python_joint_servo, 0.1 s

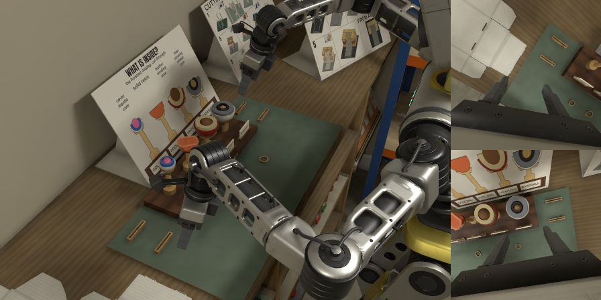R joints 106 22 -102 83 -88 79 60, 545 -80 206, 27 0 -96, 0 -100 0, 70. L joints 75 77 -69 103 78 -87 -136, 451 423 165, 24 8 -97, 33 -94 0, 70. Torso joints 452. Base. Camera 54 1018 992, 35 -68 -65, -89 -46 0
right.servo_j([1.848, 0.384, -1.774, 1.440, -1.537, 1.375, 1.051])
right.gripper.move(0.070)
left.servo_j([1.312, 1.346, -1.200, 1.796, 1.362, -1.511, -2.370])
left.gripper.move(0.070)
torso.move(0.452)
base.move(0.000, 0.000, 0.000)

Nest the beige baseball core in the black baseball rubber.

right.servo_j([1.877, 0.474, -1.774, 1.639, -1.542, 1.390, 1.157])
left.servo_j([1.312, 1.345, -1.201, 1.795, 1.361, -1.511, -2.370])
